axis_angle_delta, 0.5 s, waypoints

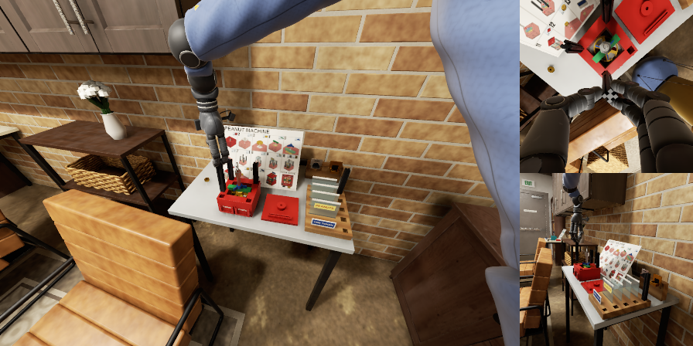R 661 192 245, 0 -1 -100, -83 -56 1, 11, tips 0 -17 175, 15 16 177, -15 16 177. Base. Head 4 37. Camera 135 -3 586, 80 6 -60, 7 -100 -1

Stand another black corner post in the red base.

position: 0.0 1.1 -1.8; rotation: 0.26 -0.05 0.97 1.9; gripper: 0.0; thumb: 0.0 1.6 -0.7; index: 0.0 -1.1 -0.4; middle: 0.0 -1.3 -0.5
base: 0.0 0.0 0.0
